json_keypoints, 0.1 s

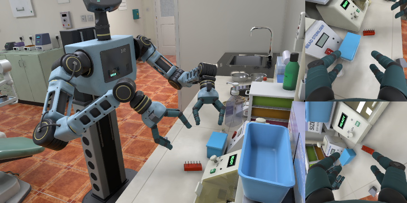R 536 -203 138, 60 34 -72, -45 -60 -66, 73, tips 19 -44 131, 19 45 131, -19 45 131, -19 -45 131. L 565 -2 97, 32 -63 -71, -90 -44 0, 68, tips 19 42 131, 19 -43 131, -19 -43 131, -19 43 131. Camera 865 -760 527, -55 74 -39, 82 57 -8
{"right": {"points": [464.4, -243.9, 224.6, 557.1, -174.8, 168.3, 515.2, -230.6, 107.2], "thumb": [18.6, -44.3, 130.9], "index": [18.6, 44.5, 131.0], "middle": [-18.6, 44.5, 131.0], "ring": [-18.6, -44.5, 131.0]}, "left": {"points": [526.8, 73.6, 182.1, 525.1, -22.1, 97.2, 604.3, 17.2, 97.4], "thumb": [18.6, 42.1, 131.4], "index": [18.6, -42.5, 131.0], "middle": [-18.6, -42.5, 131.0], "ring": [-18.6, 42.5, 131.0]}}

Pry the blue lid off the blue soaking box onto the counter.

{"right": {"points": [494.1, -206.3, 230.0, 585.5, -146.7, 161.9, 527.8, -193.5, 106.5], "thumb": [18.6, -44.1, 130.6], "index": [18.6, 44.6, 131.0], "middle": [-18.6, 44.6, 131.0], "ring": [-18.6, -44.6, 131.0]}, "left": {"points": [526.9, 74.0, 182.0, 525.0, -21.7, 97.2, 604.4, 17.5, 97.3], "thumb": [18.6, 42.3, 131.4], "index": [18.6, -42.7, 131.6], "middle": [-18.6, -42.7, 131.6], "ring": [-18.6, 42.7, 131.6]}}
